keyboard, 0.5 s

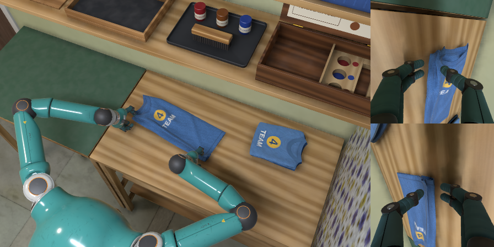R -39 1457 693, 30 83 46, -45 55 -70, 32, tips 0 -25 146, 12 24 147, -12 24 147. L -344 1455 906, 29 84 46, 45 -54 71, 32, tips 0 25 146, 12 -24 147, -12 -24 147. Base. Camera 1506, -6 86 51, 100 7 0

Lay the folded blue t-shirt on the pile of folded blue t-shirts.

R> a3 r12 s1 k3 q7 z3 thumb 0 -2 0 index 0 1 0 middle 0 2 0 L> a2 r10 s19 k3 q8 z3 thumb 0 2 0 index 0 -2 0 middle 0 -2 0
